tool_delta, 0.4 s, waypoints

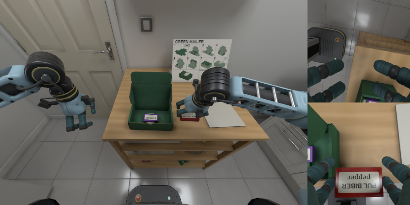R 157 370 288, 2 94 35, 100 -1 -4, 72, tips 19 -44 131, 19 44 131, -19 46 131, -19 -45 131. L -259 351 229, -1 100 0, -18 0 98, 38, tips 19 27 111, 19 -27 112, -19 -27 111, -19 27 112. Base. Head 0 47. Camera 502, 0 73 68, 100 0 0

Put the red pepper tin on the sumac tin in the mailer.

R490389501501502500501t500500500i500500500m500484499r500515499 L501500500500500500499t500501500i500500500m500499500r500500500 E501500
